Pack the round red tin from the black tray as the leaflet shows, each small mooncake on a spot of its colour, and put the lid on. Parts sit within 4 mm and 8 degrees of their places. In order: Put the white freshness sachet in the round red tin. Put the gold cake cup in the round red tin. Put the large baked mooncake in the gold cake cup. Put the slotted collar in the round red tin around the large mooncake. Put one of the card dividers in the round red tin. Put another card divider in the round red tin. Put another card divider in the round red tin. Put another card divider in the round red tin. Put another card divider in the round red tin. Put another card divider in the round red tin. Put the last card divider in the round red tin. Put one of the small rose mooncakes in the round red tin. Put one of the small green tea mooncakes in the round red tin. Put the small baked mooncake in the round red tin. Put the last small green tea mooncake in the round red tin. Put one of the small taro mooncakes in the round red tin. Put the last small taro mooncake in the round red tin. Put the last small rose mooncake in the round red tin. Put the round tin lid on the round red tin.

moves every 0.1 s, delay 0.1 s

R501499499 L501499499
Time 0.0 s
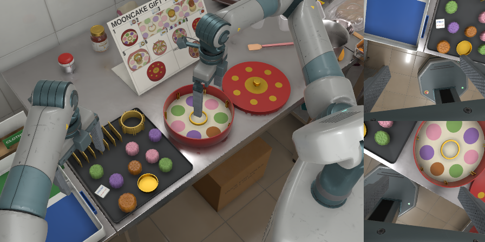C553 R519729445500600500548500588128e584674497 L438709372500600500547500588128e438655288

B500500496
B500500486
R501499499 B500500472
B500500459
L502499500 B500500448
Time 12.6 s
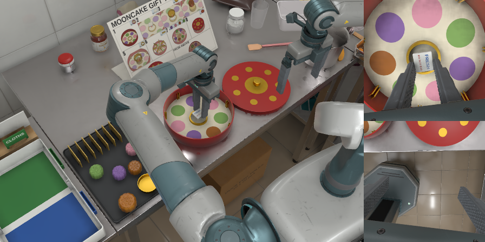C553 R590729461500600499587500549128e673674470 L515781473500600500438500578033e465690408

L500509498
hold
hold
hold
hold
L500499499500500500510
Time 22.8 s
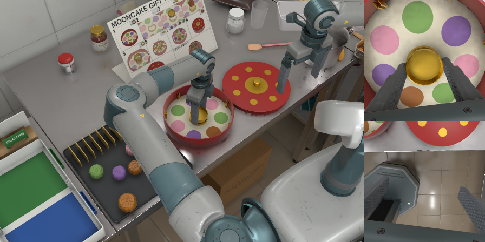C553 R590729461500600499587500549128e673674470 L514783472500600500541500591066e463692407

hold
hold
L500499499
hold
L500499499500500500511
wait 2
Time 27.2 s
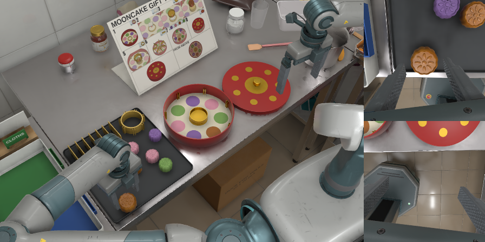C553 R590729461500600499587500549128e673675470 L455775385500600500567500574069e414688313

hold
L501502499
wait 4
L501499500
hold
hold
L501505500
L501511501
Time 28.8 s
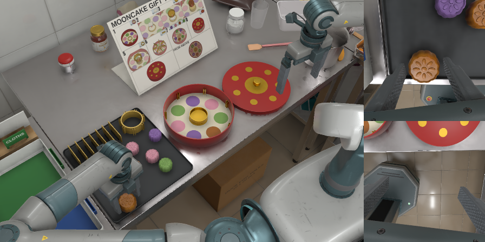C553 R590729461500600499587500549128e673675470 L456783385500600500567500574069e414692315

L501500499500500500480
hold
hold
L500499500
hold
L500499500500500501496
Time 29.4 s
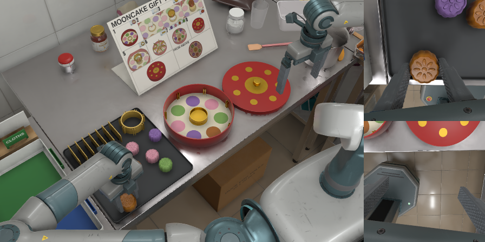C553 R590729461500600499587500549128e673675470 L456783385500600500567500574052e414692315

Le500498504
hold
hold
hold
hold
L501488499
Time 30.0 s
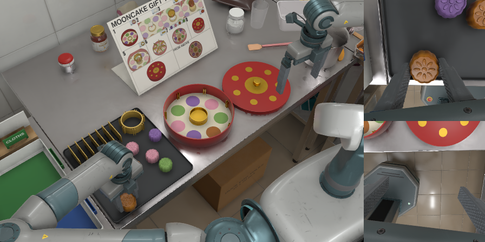C553 R590729461500600499587500549128e673675470 L455783385500600500567500574052e414692316

L501476500
L503459503e500482497
L507448507e501477505
L515448519e501473521
L524455532500500500500e504473543
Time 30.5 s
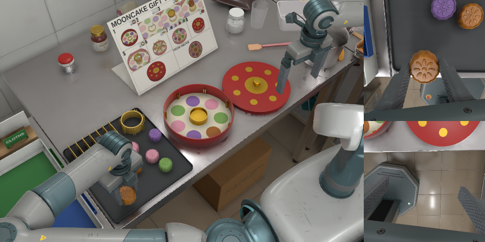C553 R590729461500600500587500549128e673675470 L456771387500600500567500574052e414687315

L531469545e507477562
L537480554e511481573
L540490558e515486577
L542495559501500499500e520490577
L543498559e524493575
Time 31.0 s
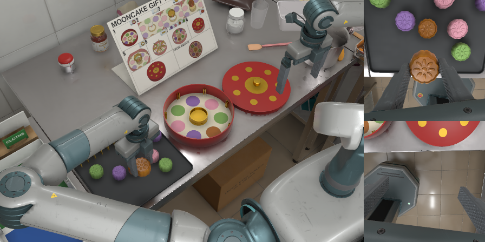C553 R590729461500600499587500549128e673674470 L469760407499600499567501574052e417678338

L542498559
L542499559
L542499560
L542499559
L542499559e540501561
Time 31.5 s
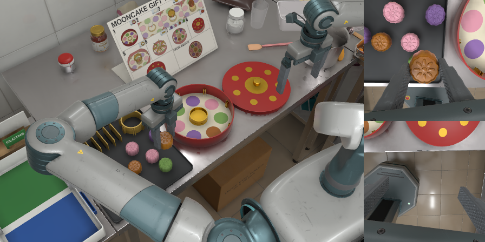C553 R590729461500600500587500549128e673674470 L486760431500600499567500574052e428676367

L541498559e543501558
L541499560e545503555
L540500559e547506552
L539503557e548510549
L535509551e545512542
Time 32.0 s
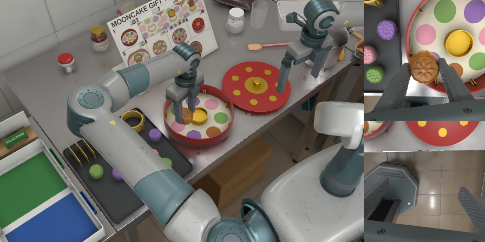C553 R590729461500600500587500549128e673674470 L503760456500600499567500574052e445677391

L530516543
L522524532
L514529522
L507527512
L502522505
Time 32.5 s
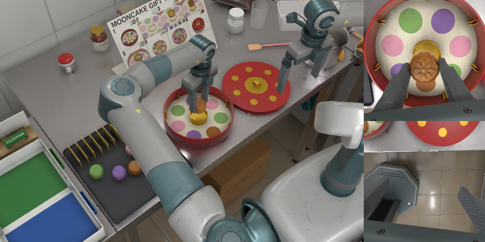C553 R590729461500600499587500549128e673674470 L513769471500600500567500574052e461683405

L500513500
hold
L500502498
hold
hold
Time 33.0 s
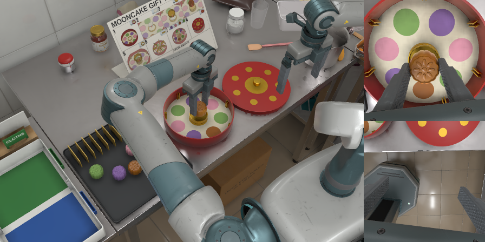C553 R590729461500600499587500549128e673674470 L514774472500600500567500574052e462687406

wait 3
L499498498
hold
hold
L499504498500501500500
L499510498
L499515498
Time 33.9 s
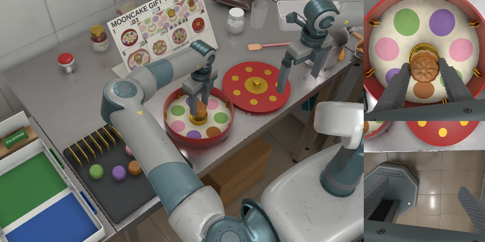C553 R590729461500600499587500549128e673674470 L514774472500600500567500574052e462687406

L499515499
L500513499
L500510498
L500506498
hold
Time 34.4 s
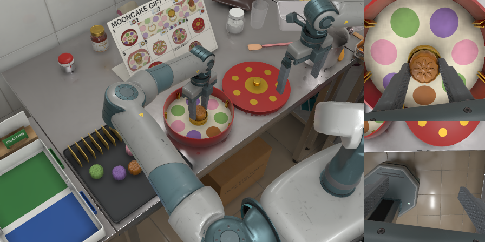C553 R590729461500600499587500549128e673674470 L514780472500600500568500574052e462691407

hold
hold
L499499499500500500512
hold
hold
hold
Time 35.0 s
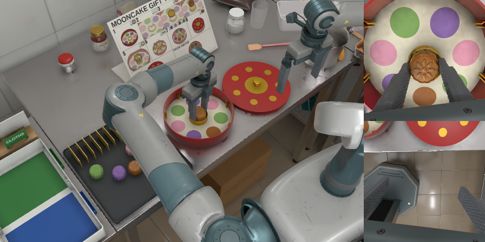C553 R590729461500600499587500549128e673674470 L513781472500600500568500574052e462691407

L500499498
hold
hold
hold
L500489499
L499478499
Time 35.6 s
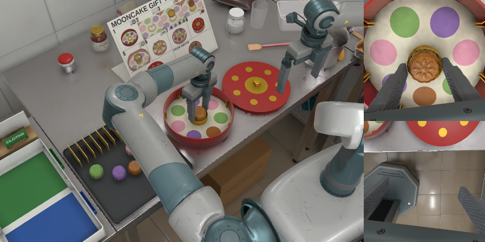C553 R590729461500600499587500549128e673674470 L514781471500600500568500574064e462691407

L497465499
L493459497
L483461496
L470469494500500500515
L454480492500499500500
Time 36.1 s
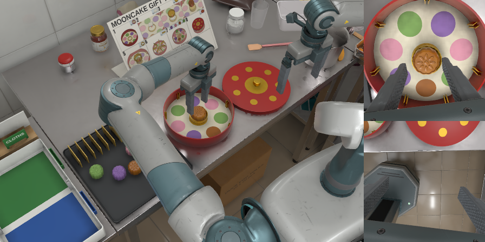C553 R590729461500600499587500549128e673674470 L511769471500600500568500573064e460684405

L442489490500498500518e470496476
L435496489e468497472
L432498488500497500500
L431499489500497500500
L431499489500497500500
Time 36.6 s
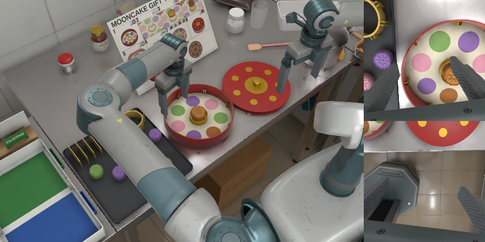C553 R590729461500600499587500549128e673674470 L489764468500600500566499575093e448681394

L432501489499497500500
L435504489
L442509490500498500500
L452515491
L465522493
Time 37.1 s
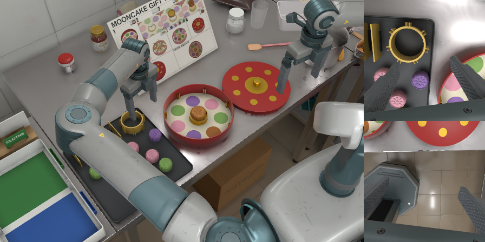C553 R590729461500600499587500549128e673674470 L463765464501600500564500577093e438684384

L477526495500499501500
L487525497
L494521498
L498513499
hold
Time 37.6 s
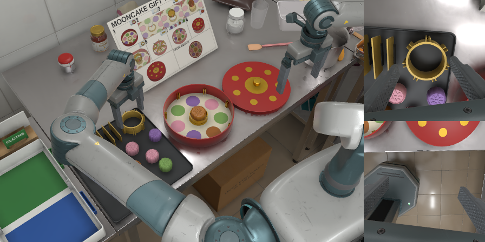C553 R590729461500600499587500549128e673674470 L453775463501600500563500578093e435690381

hold
hold
hold
hold
L500507499
L500514500
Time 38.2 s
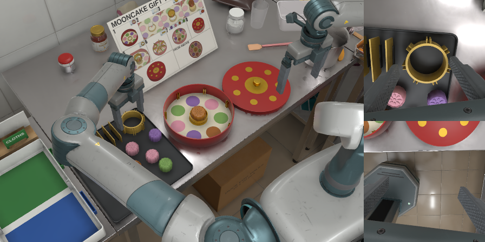C553 R590729461500600499587500549128e673674470 L453777463500600500563500578093e435691381

L500518500
L500516500
L500511499e502506504
Le502502503
hold
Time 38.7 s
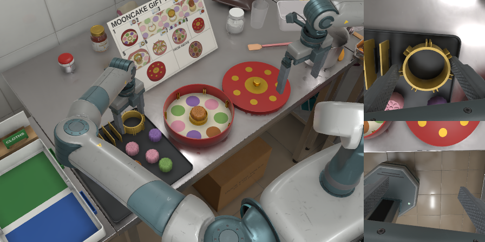C553 R590729461500600499587500549128e673674470 L453783463500600500563500578093e436694382

L500500499501500500488
hold
L500499499
hold
hold
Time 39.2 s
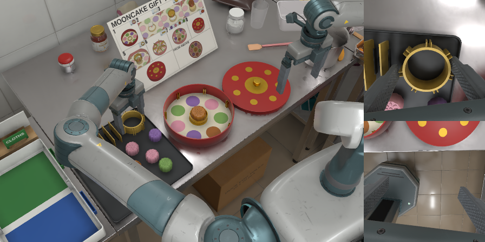C553 R590729461500600499587500549128e673674470 L453783463500600500563499578093e436694382

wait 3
L500499498500500500496
L500497498
L500489499
L500477499
L502462499
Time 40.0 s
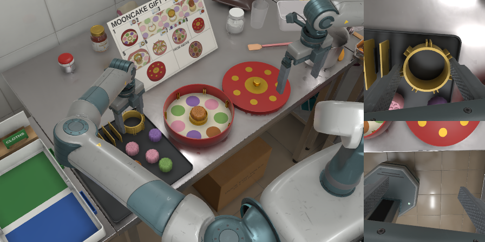C553 R590729461500600499587500549128e673674470 L453782463500600500563499578084e435693382

L505451499
L515449501
L528455502
L544467504499500500500
L556478506e521485523
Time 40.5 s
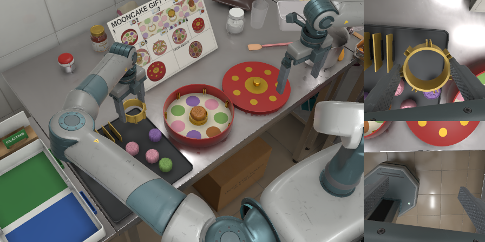C553 R590729461500600499587500549128e673674470 L457765464500600501563499578084e436684381

L565488507e525489527
L568494507
L569497506
L569499506
L568499507
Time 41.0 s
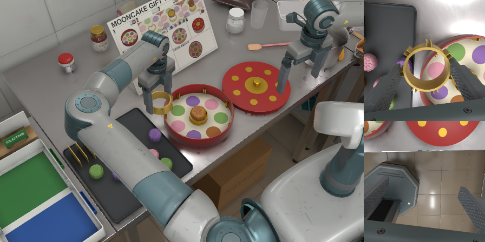C553 R590729461500600499587500549128e673674470 L482760467500600500562500578084e445679391

L565501507
L558505506
L549511504500501500500
L535517502e523510519
L524522501e516512513
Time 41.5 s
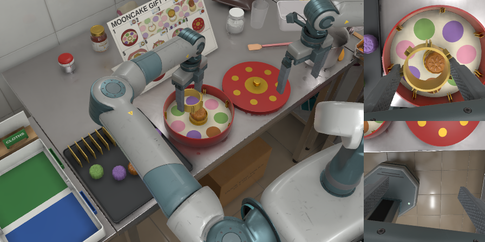C553 R590729461500600499587500549128e673674470 L508762470500600499563501578084e459681404

L513522500e510511508
L506519499e505513505
L502512499e503509503
hold
hold
